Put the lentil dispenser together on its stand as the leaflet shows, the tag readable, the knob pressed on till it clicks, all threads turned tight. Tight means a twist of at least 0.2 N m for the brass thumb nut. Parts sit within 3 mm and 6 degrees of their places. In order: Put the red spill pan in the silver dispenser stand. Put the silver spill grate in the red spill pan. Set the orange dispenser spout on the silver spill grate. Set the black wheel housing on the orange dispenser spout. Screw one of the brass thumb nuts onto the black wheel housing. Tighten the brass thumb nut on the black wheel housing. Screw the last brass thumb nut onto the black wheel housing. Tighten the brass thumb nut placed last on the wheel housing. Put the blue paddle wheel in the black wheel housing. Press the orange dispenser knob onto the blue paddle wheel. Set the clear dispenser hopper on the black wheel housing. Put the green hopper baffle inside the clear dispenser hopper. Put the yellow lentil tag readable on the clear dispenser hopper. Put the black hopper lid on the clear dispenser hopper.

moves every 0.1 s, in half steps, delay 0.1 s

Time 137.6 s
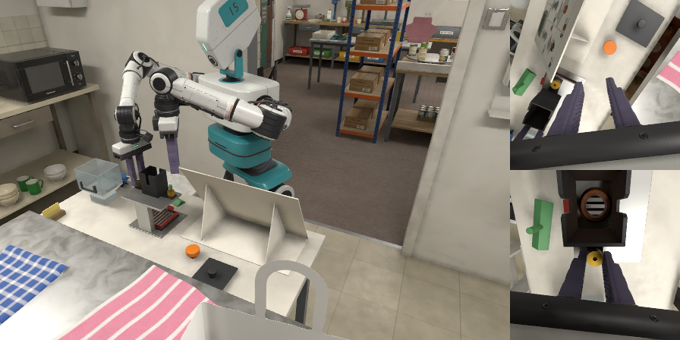C529 R392669524500600500438500421024e387575595 L440628479500600500515500401036e510587472

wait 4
R502496501
hold
hold
hold
R502496501500516500500
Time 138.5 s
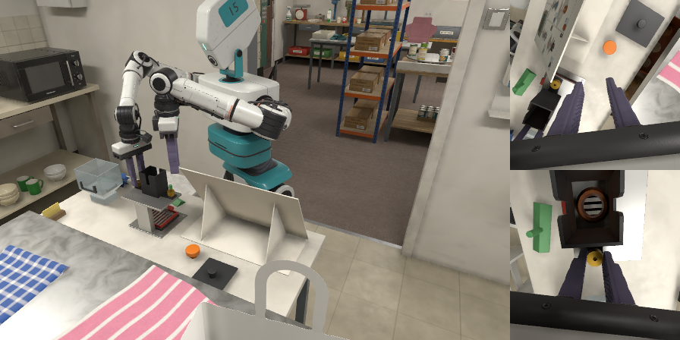C529 R392669524500600500438500422024e387575595 L440628479500600500515500401036e510587472

R502496501500530500500
R502496501500524500500e510488498
hold
hold
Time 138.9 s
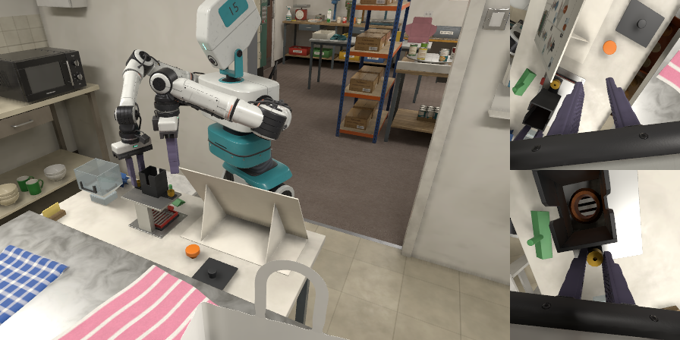C529 R392669524500600500428500431024e388573594 L440628479500600500515500401036e510587472

R502496501500502500512
hold
hold
hold
R499498502
